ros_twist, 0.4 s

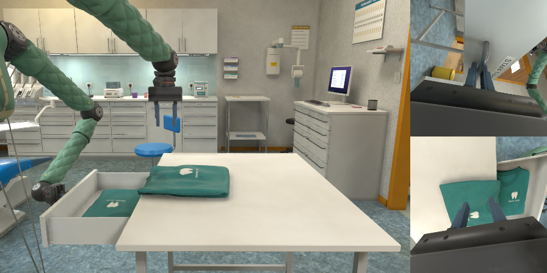R 768 -35 1063, 1 -8 -100, -100 -8 0, 44. L 342 144 699, 87 -50 0, 0 0 100, 10. Base. Camera 900 -1069 1228, 0 98 -20, 100 0 0

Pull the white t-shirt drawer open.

right_twist: {linear: {x: 0.000, y: 0.000, z: 0.000}, angular: {x: 0.00, y: 0.00, z: 0.00}}
right_gripper: {position: 0.044}
left_twist: {linear: {x: -0.024, y: 0.001, z: 0.000}, angular: {x: 0.00, y: 0.00, z: 0.00}}
left_gripper: {position: 0.000}
cmd_vel: {linear: {x: 0.000, y: 0.000}, angular: {z: 0.000}}
